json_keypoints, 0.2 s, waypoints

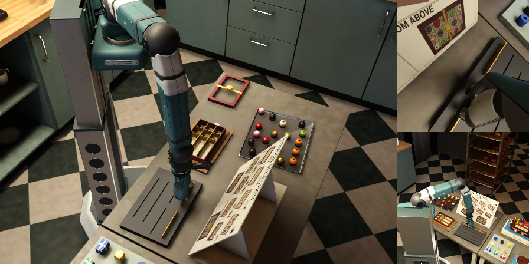R 277 -384 35, 32 51 -80, -42 -68 -60, 0, tips 18 50 121, 20 39 69, 5 49 120. Base. Camera 228 -1265 1231, 6 70 -71, 100 -6 2
{"arm": {"points": [238.8, -445.2, 130.6, 281.4, -377.4, 40.7, 272.9, -390.9, 28.7], "thumb": [17.7, 50.0, 120.8], "index": [19.9, 39.0, 68.6], "middle": [4.8, 48.9, 120.1]}, "base": [0.0, 0.0, 0.000]}

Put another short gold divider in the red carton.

{"arm": {"points": [238.5, -445.3, 133.4, 281.0, -377.3, 43.6, 272.5, -390.9, 31.5], "thumb": [9.9, 57.5, 116.9], "index": [20.0, 37.5, 68.6], "middle": [5.3, 48.1, 120.1]}, "base": [0.2, 0.0, 0.000]}
